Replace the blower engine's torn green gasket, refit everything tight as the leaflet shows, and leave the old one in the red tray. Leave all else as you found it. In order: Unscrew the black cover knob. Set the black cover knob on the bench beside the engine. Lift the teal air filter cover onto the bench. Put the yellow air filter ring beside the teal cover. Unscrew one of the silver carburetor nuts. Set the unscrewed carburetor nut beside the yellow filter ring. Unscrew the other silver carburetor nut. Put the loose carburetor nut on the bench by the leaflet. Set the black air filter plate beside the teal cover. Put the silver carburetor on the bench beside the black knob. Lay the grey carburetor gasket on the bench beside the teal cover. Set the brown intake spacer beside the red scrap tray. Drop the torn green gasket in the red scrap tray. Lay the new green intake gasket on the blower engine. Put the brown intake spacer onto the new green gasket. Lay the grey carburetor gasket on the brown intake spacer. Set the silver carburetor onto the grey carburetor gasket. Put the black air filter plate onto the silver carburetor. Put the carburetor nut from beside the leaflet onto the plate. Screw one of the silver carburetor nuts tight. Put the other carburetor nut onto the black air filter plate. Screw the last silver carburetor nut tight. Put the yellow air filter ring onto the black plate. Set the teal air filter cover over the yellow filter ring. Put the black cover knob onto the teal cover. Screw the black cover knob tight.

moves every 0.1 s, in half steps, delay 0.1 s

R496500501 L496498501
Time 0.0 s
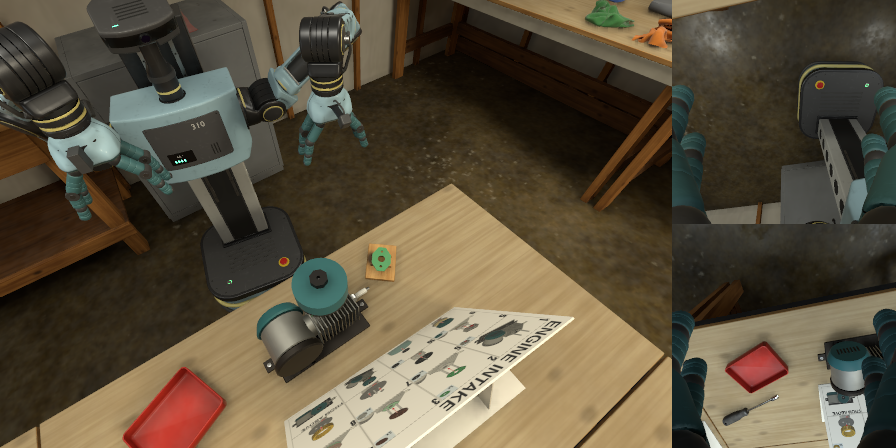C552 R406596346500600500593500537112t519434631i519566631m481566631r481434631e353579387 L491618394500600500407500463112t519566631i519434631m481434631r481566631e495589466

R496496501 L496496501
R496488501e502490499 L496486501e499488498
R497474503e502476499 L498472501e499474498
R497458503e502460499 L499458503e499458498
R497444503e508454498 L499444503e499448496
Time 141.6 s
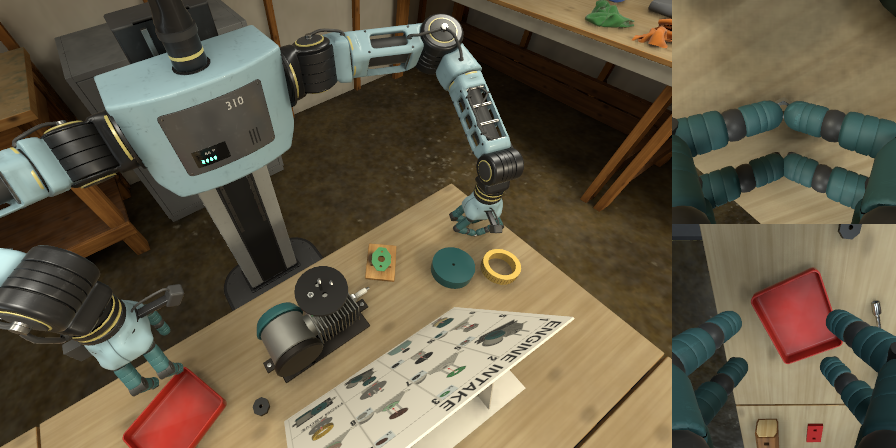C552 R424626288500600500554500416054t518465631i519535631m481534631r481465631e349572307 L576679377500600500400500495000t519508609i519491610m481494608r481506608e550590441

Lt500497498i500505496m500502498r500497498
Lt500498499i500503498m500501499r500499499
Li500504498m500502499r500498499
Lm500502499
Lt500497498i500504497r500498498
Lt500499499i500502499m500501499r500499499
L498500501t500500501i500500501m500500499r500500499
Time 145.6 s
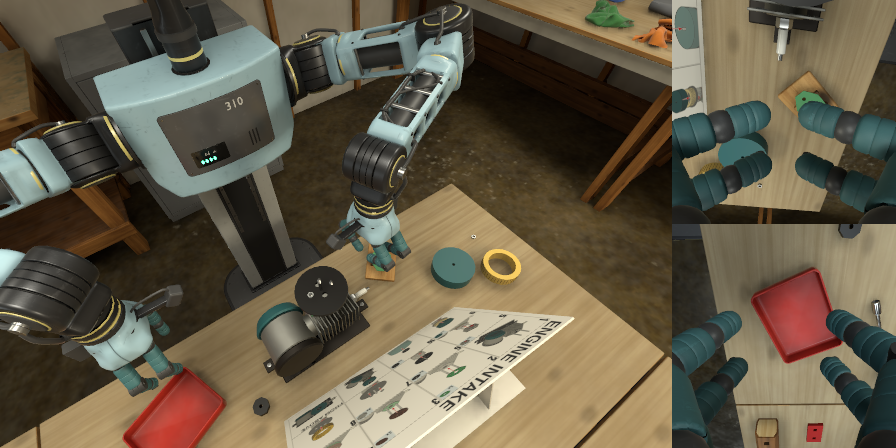C552 R424626288500600500554500416054t518465631i519535631m481534631r481465631e349572307 L507630333501600500438500578014t519515609i519485609m481485609r481515609e542569400

L390456430501544502500e428482407
L393470433499544503500
L398486438498540501500
L417496449498532501500
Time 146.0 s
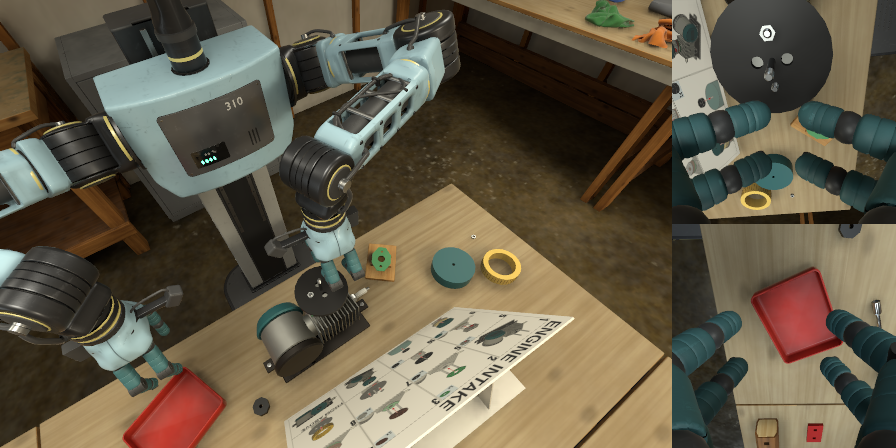C552 R424626288500600500554500416054t518465631i519535631m481534631r481465631e349572307 L489622321500600501459500591014t519515609i519485609m481485609r481515609e531566385

L438502463498524501500
L462502479498516501500
hold
hold
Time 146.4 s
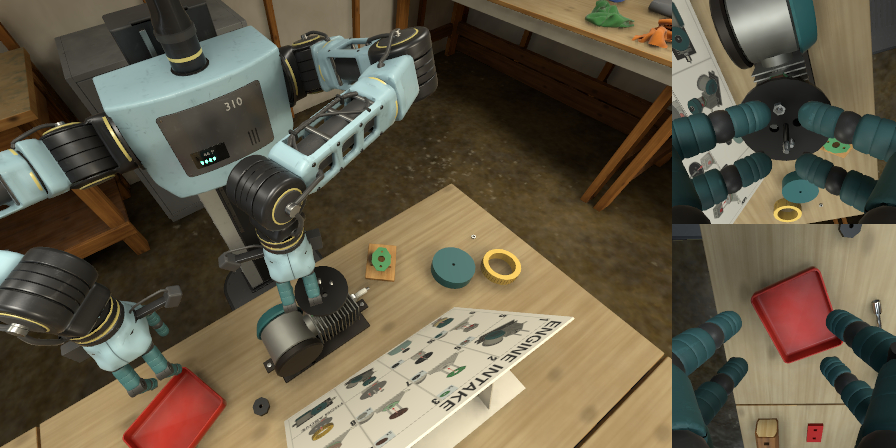C552 R423626288500600500554500416054t518465631i519535631m481534631r481465631e349572307 L477622314501600501474500596014t519515609i519485609m481485609r481515609e522567376

hold
hold
hold
L501506502498508501500t500499499i500502499m500502499r500499500
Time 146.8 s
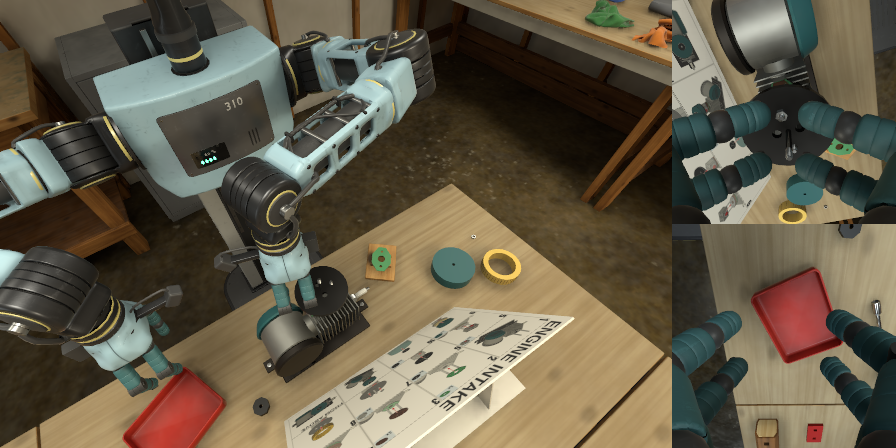C552 R424626288501600500554500416054t518465631i519535631m481534631r481465631e349572307 L476622313500600500475500597014t519515609i519485609m481485609r481515609e521567375

L501516504498516501500t500497498i500504497m500505497r500496498
L501532504499524503500t500499499i500501499m500502499r500499500
L502548506501528502500t500498499i500503498m500503498r500497498
L499556504500522500500t500500501i500500501m500500501r500500501e505524494
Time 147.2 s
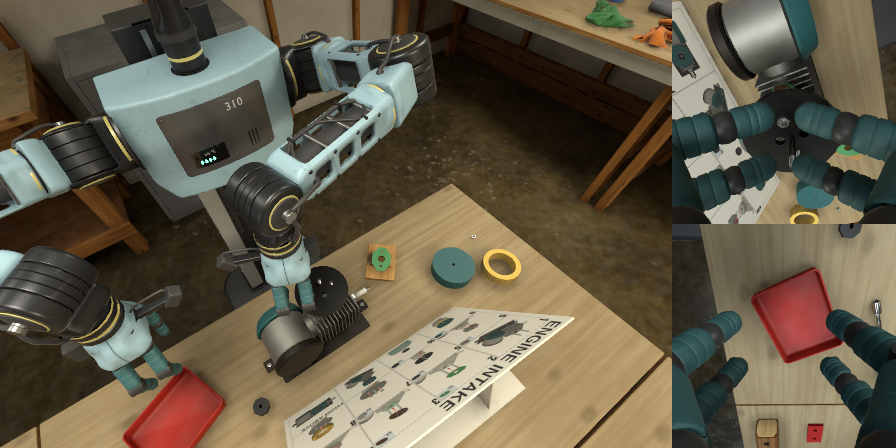C552 R423626288501600500554500416054t518465631i519535631m481534631r481465631e349572307 L476625313500600499484501599010t519514608i519487608m481488608r481513608e522568375

L499554504t500499499i500502499m500502499r500498499e503520495
L499542504t500501501i500499501m500499501r500501501e501514496
L499530504t500499500i500501500m500501500r500499500e501512497
L501518504t500498499i500503498m500503498r500496498
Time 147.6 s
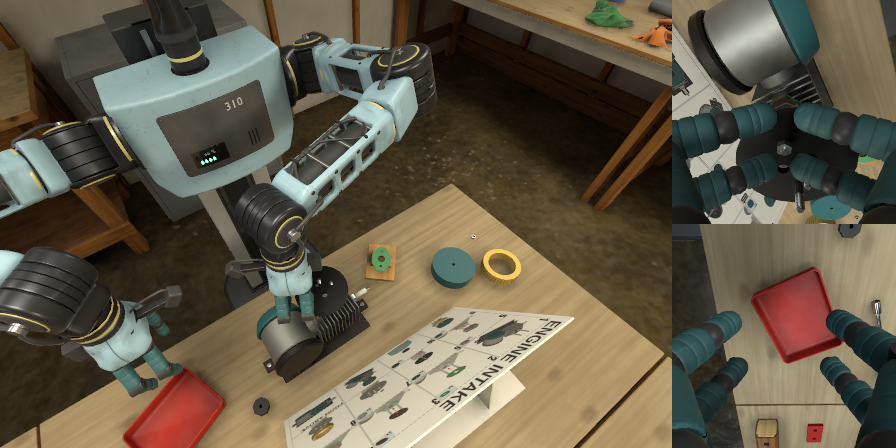C552 R423626288501600500554500416054t518465631i519535631m481534631r481465631e349572307 L476634314500600500491500600009t519513608i519488608m481488608r481512608e522572375

Lt500497498i500505498m500505498
Lt500501501i500499501m500499501r500501501
Lt500501502
hold
